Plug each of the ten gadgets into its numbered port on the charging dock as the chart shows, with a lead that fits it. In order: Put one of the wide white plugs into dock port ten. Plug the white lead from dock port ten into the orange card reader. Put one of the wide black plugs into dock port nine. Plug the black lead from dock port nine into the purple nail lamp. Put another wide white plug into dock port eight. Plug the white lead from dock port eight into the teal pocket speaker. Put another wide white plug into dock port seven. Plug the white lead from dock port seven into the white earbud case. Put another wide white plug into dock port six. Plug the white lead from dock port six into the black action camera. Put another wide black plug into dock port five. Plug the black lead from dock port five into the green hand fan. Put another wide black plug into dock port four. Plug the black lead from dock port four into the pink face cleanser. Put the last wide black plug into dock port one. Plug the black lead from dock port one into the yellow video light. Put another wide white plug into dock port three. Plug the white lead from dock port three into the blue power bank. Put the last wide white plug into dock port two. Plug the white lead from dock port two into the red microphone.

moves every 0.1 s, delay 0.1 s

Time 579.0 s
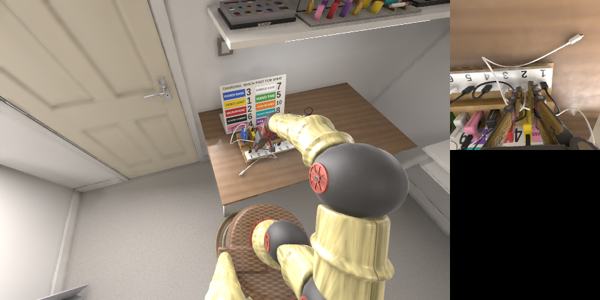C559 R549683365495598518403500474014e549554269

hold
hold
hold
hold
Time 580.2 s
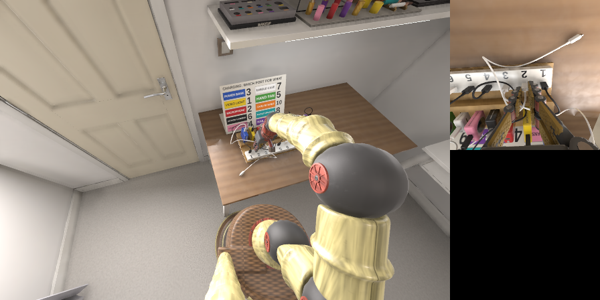C559 R549683365495598518403500474014e549554269

hold
R500505498
R500504498
R501502498
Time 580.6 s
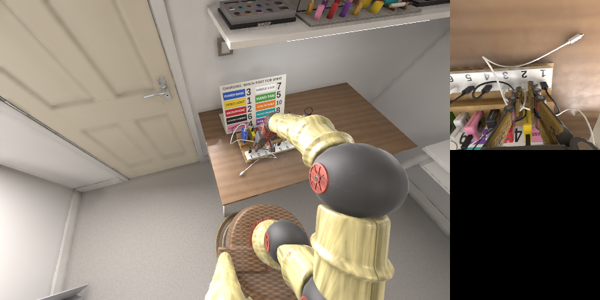C559 R548683365496598517403500474014e549554269

R501499499
R501498499
R501497499
hold
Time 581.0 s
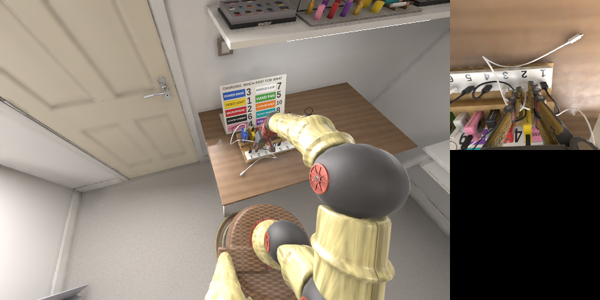C559 R549683364495598517403500474014e549553268

Re499511491
hold
Re499508494
hold
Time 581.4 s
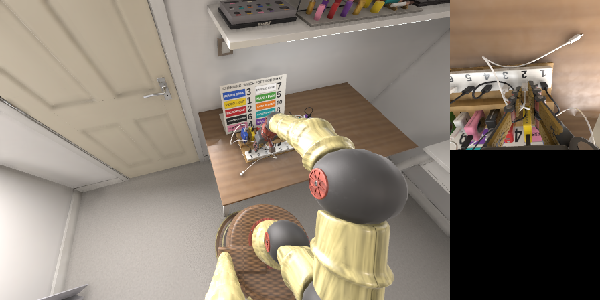C559 R549683364495598518403500474014e549555266

hold
hold
R501498499500500500512
R501499499
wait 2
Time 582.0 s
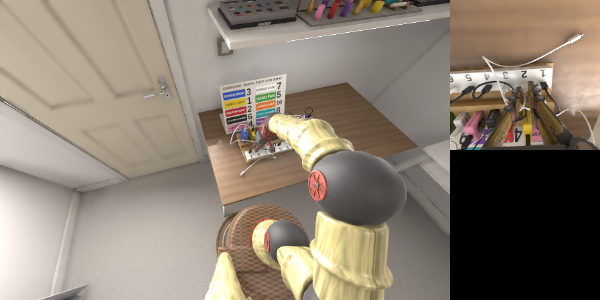C559 R549683364495598518403500474015e549556266

hold
hold
R500499498
R501497495
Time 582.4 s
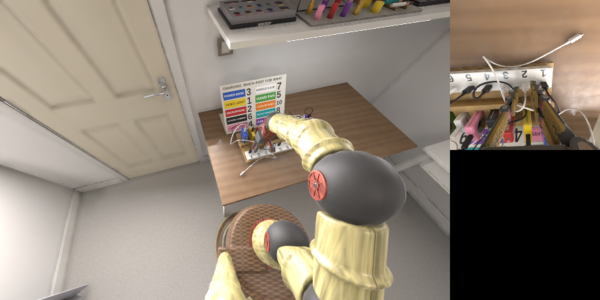C559 R549683364496598518403500474027e549556266

R503494491
R504490487
R504486486
R504486488
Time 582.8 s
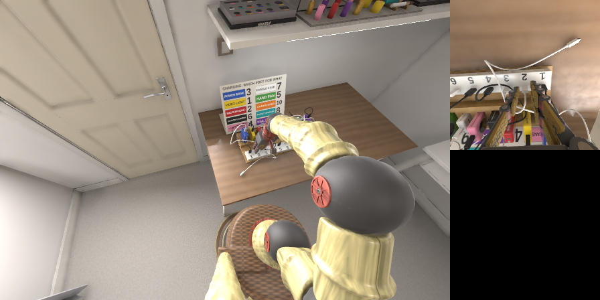C559 R549681361496598518403500474027e549555262

R503488493
hold
Re499503498
R501499499
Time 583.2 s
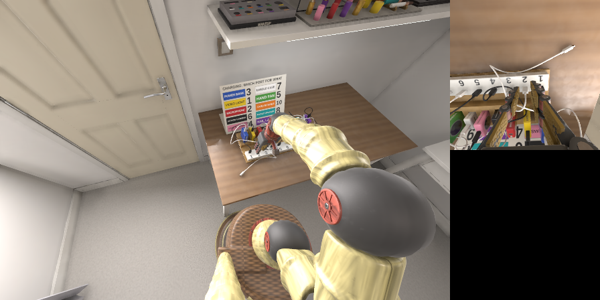C559 R550677358495598518403500474027e549553258

hold
hold
hold
R501494499
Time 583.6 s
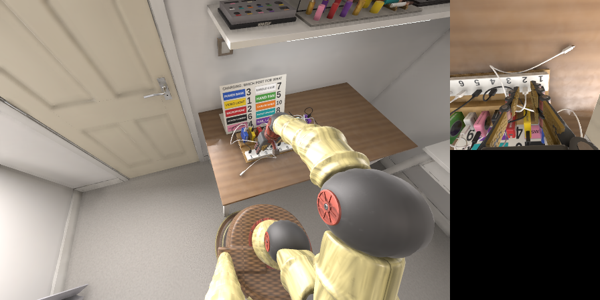C559 R550677358496598517403500474027e549553258

R501487497
R500475494500503500500
R499466490500506500500
R495462486498512500500
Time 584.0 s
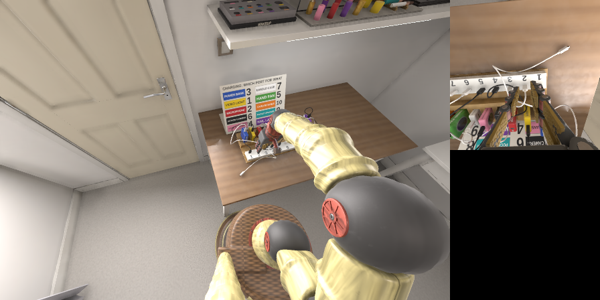C559 R550670356496598518403500477027e549552254

R490466481496518500500
R485478479495524500500
R481492477495528500500
R477504477495529501500
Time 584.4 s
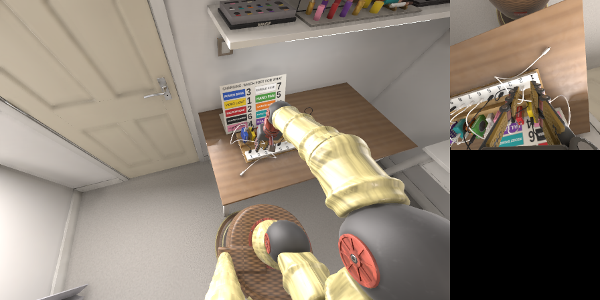C559 R545659349501599514400500505027e548548245

R476512477495529501500
R476517477495529502500
R477519478495529503500
R480520481496527503500
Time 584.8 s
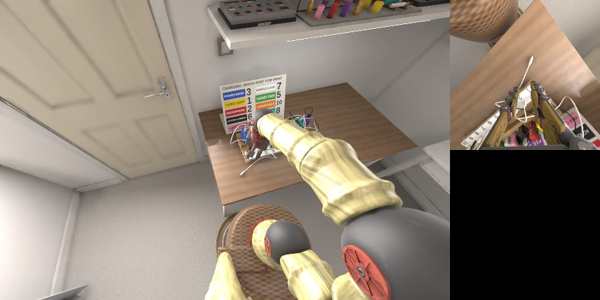C559 R535665339504600506411501546027e549548244

R483520484497524503500
R488519487497518503500
R492517491498512503500
R496511496499507502500
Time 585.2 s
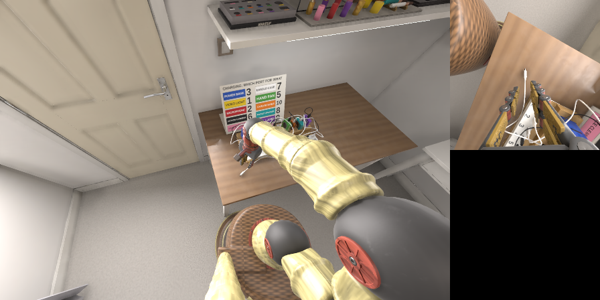C559 R528674334501600500430501572027e548549247

R499506498
hold
Re502507495
Re501507494
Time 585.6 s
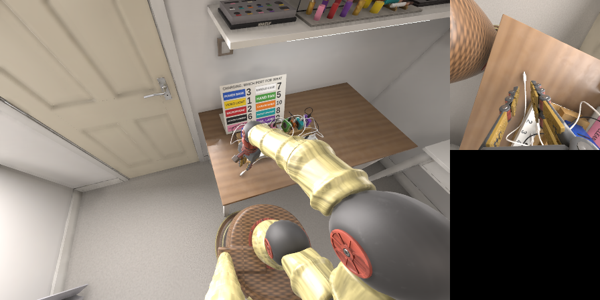C559 R527676333500600500433501574027e548550249

hold
hold
R501503499
R501508499500499500500
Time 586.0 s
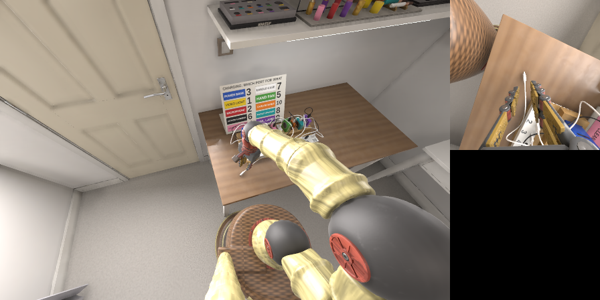C559 R527676333500600500433500574027e548551248

R502516499500498500500
R502522499501498500500
R501526498501498500500
R501526498
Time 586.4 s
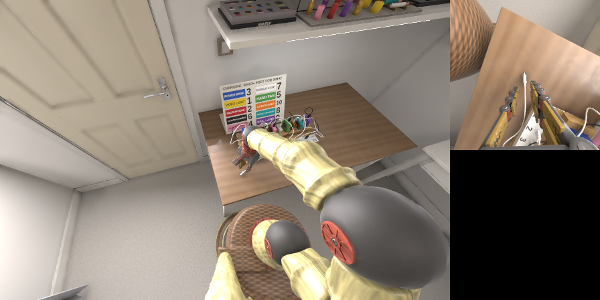C559 R527685333500600500431500573027e547553251

R501523499
R501519499
R501513499
R501509498
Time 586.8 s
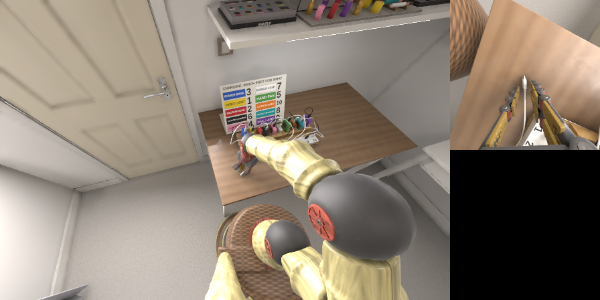C559 R527695333501600500431500572027e546556257

R501504499
R501501499
R501501499
hold
hold
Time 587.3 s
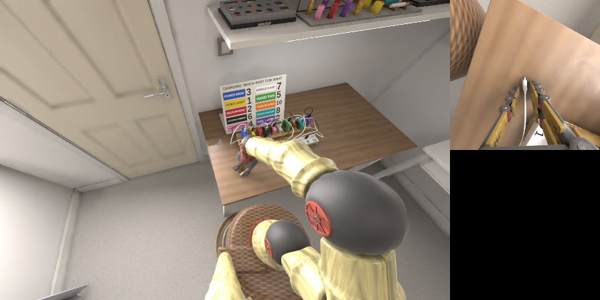C559 R527696333500600501431500572026e546556258

R501500500
R501499500499500500490
R501499500500500500490
R501499499500500500473
hold
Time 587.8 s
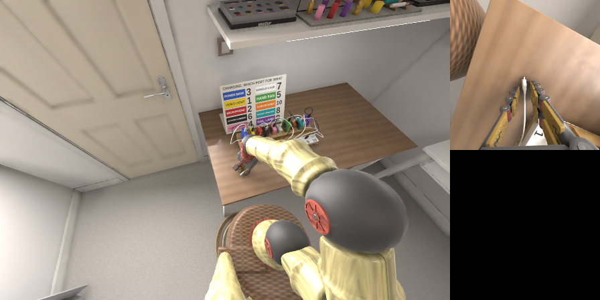C559 R527696333500600500431500572024e546556259

hold
hold
hold
hold
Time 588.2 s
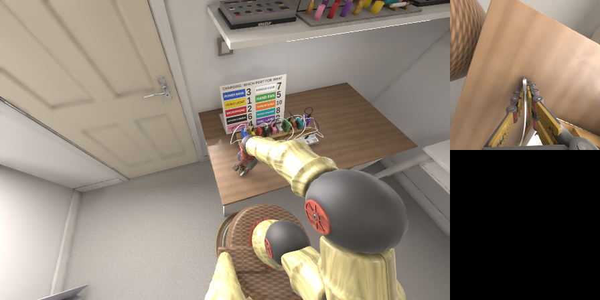C559 R527697333500600500431500572007e546556259

hold
hold
R501498500
R501494500
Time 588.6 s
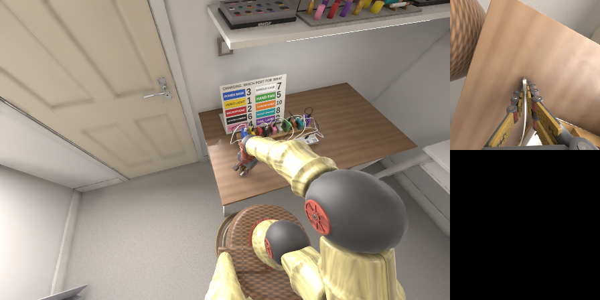C559 R527696333500600500431500572006e546556259

R501489499
R501480499500499500500
R501471499500498500500
R500465500500492500500
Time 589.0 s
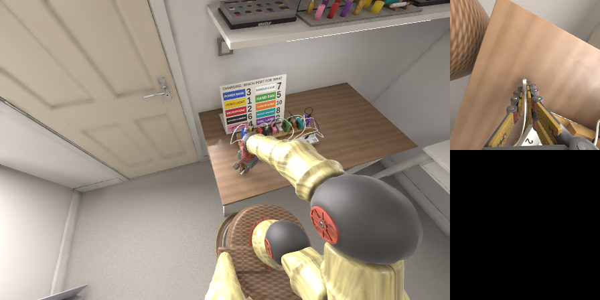C559 R528691333500600500430500571006e546555256

R500464501500485500500
R500469502499477500500
R501475503499471500500
R500481504499467500500
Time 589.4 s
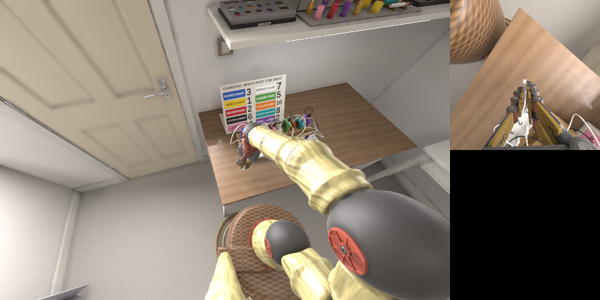C559 R527677334500600500414500551006e548551249

R500485505500465500500
R500488505500465500500
R500488505500465500500
R500488507501466500500
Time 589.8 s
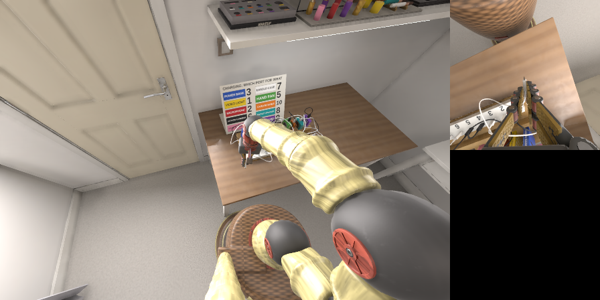C559 R527671336500600500400500503006e548549249

R499487508502466500500
R499486508503466501500
R499486508505467503500
R499486509507469505500
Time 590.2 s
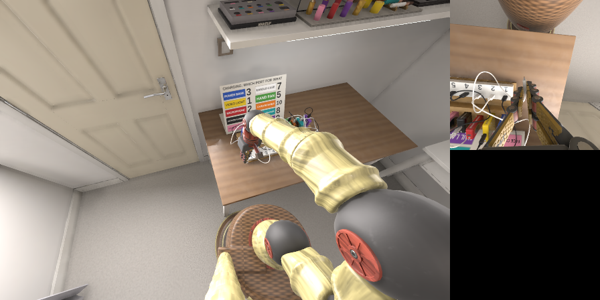C559 R526666340498600503411500454006e548547248

R499486509508471507500
R499486509509472509500
R499487509509473510500
R499489508508474511500
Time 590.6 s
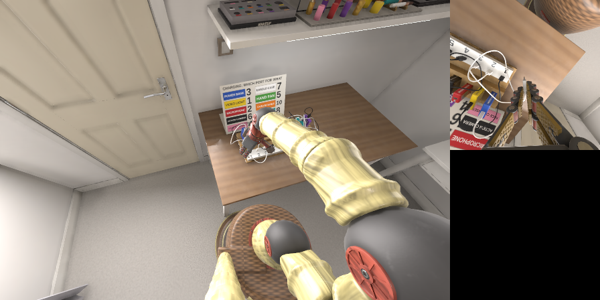C559 R525661344484598512438500421006e549547243

R499490508507474512500
R499492508506474513500
R499495507504475514500
R500499506503475515500
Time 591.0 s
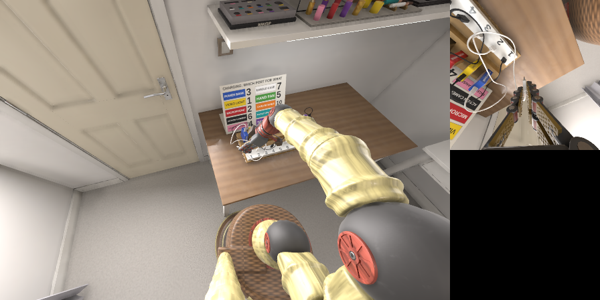C559 R524658348463592511472500404006e548548245

R500504506502475515500
R501513505501476514500
R502522504500477513500
R503532502499480510500
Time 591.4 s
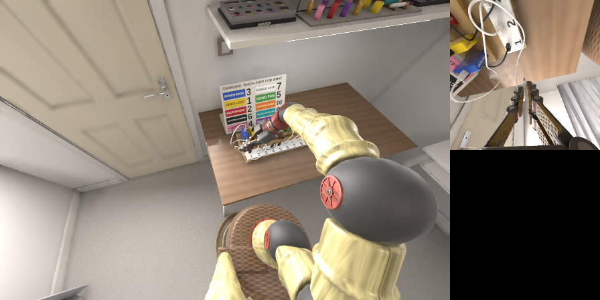C559 R524661351443582496507500400006e550552261

R503539501499484507500
R503540500500491503500
R503537499501496501500
R502529499
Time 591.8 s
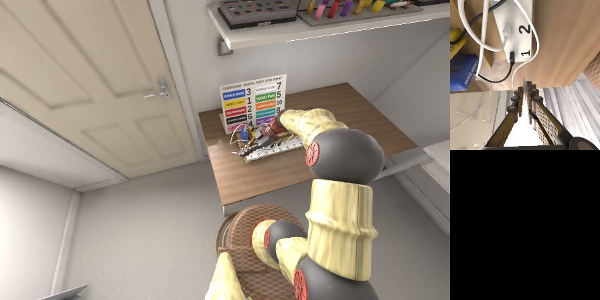C559 R525678351438576482527499404006e554560280

R502523499
R502514500
R502508500
R501503499
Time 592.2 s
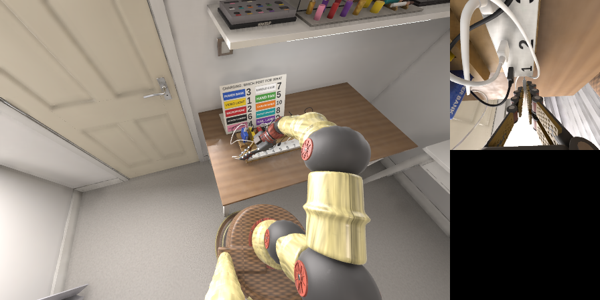C559 R526687352438577483527500404006e555565286

Re498517492
hold
hold
Re499509498
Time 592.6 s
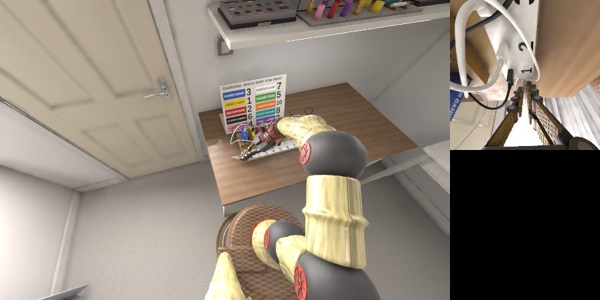C559 R526688351438577483527500404006e555567285

Re499509498
hold
R501498499500500500509
R502498500
R504498500
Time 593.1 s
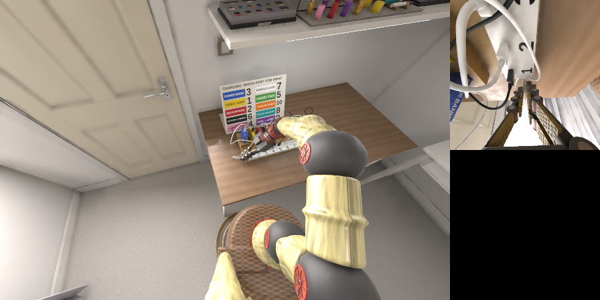C559 R526688351438577483527500404006e555567285

R507499501
R508499501501500499500
R506498501502500494500
R503497500503500488500
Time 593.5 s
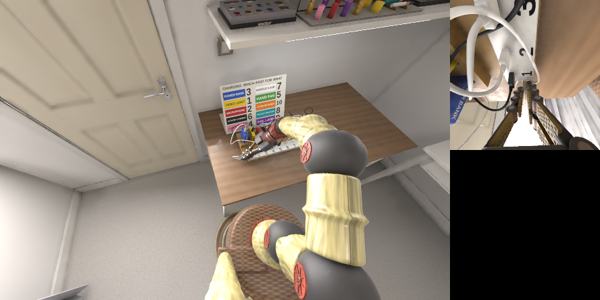C559 R528688352439577483527500404007e556567285

R502496500504500484500
R501496499505499483500
R500496499506499482500
R501497499506500482500
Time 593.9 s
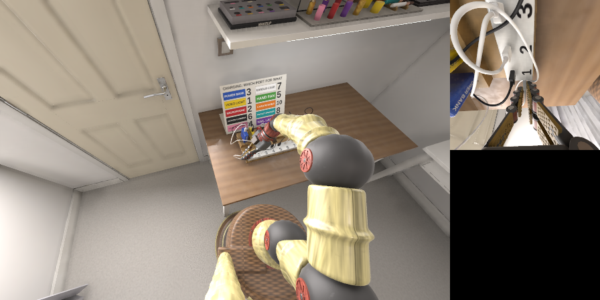C559 R529687352455588487527500404008e552563278

R501497500505500482500
R501497500505500482500
R500496500505500482500
R501496499505500482500
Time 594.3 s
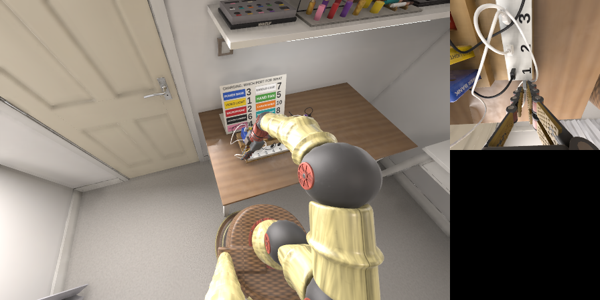C559 R528687352480598494527500404008e547559271

R501497499505499482500
R501498499506499482500
R501498500506500482500
R501498499505500483500
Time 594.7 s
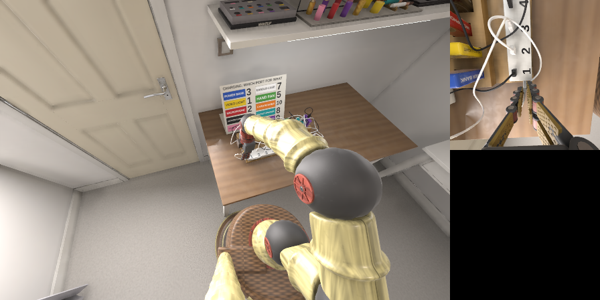C559 R528686352506600502528500404008e544557268

R501498499504500486500
R501498500503500490500
R501498499502500494500
hold
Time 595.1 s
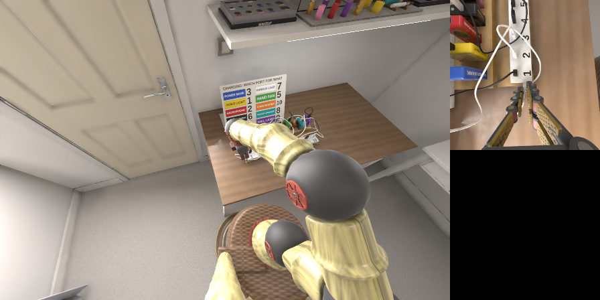C559 R528686352526596508527500404008e541558268

hold
R502499499500500500490
hold
hold
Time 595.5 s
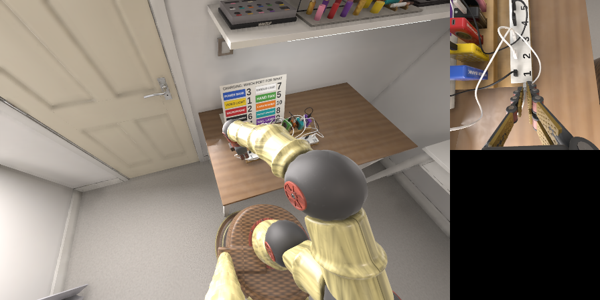C559 R528686352528596509527500404007e540558268

hold
hold
hold
R501499499
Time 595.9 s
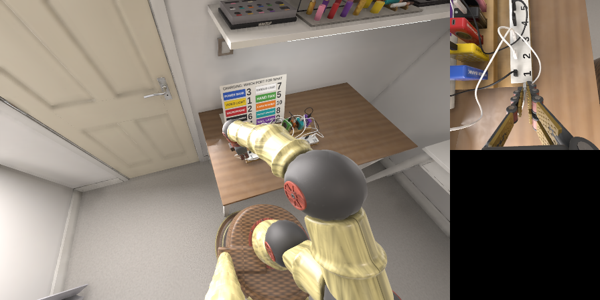C559 R528686352528595509527500404007e540558268

R499497498
R496495497
R494491497
R493489497
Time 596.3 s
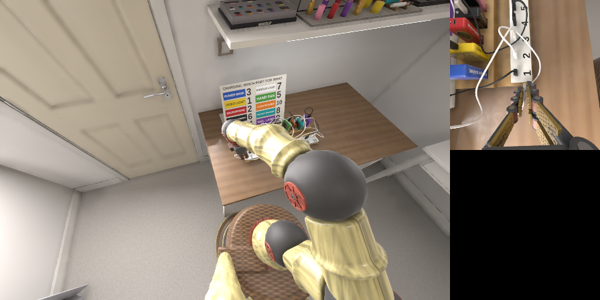C559 R527685352529595509528500404006e540558267

R495489498499500501500
R497491498
R500494499
R501497499
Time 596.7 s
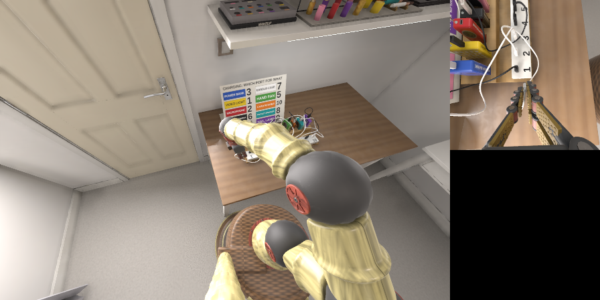C559 R524682351528596508528500404006e540557266

R501498499
hold
R501497499
R501492499
R502483499
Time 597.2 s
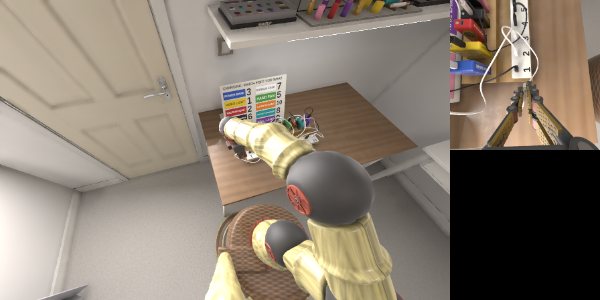C559 R524681351528596508528500404006e540556266

R503469499
R507457498500500501500
R515452498499501503500
R523453499498501505500
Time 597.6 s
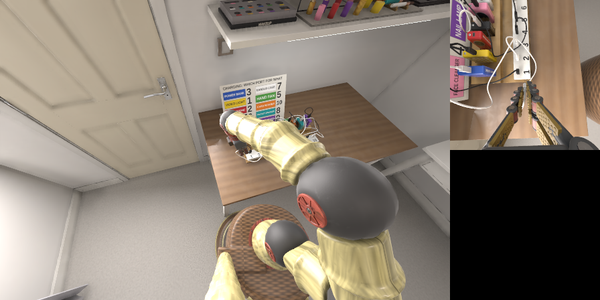C559 R526670351527596508528500404006e543552261

R534461503497501507500
R542470508497501509500
R545479517497501510500
R543484526497500509500
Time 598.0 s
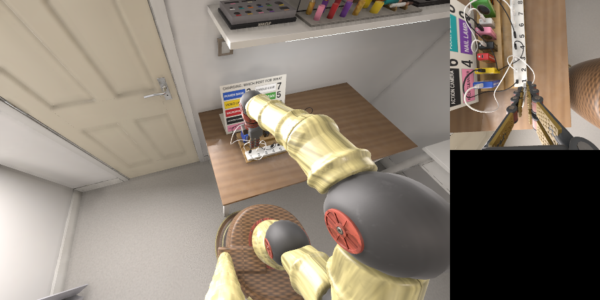C559 R538653353516599505527500404006e547547254

R538490535497500508500
R531494542498500507500
R519499547498501507500
R509503548499501507500
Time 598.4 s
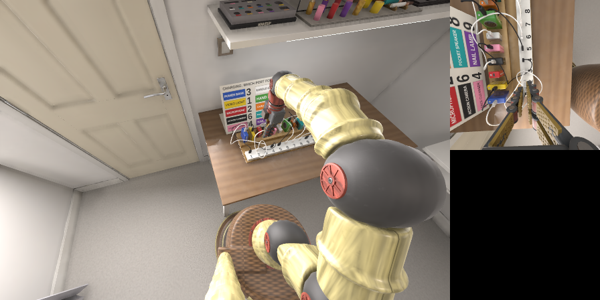C559 R554649367503600500526499404006e549547267

R499507544500500506500
R492509536500500505500
R488510525500501504500
R488509517
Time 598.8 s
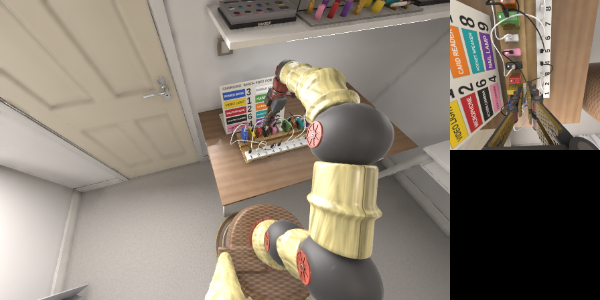C559 R555652385494600497526499403006e551551287

R491508510501500501500
R493505505
R496503502501500501500
R498501500
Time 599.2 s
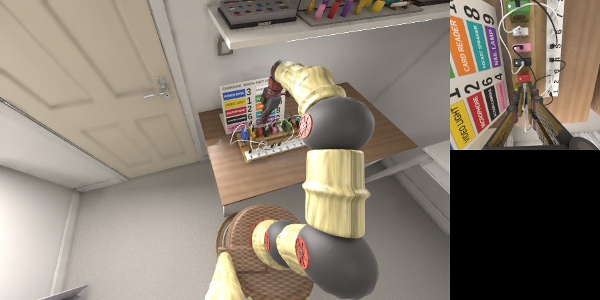C559 R551656391492600497526499403006e551554293

R500500499
hold
hold
hold
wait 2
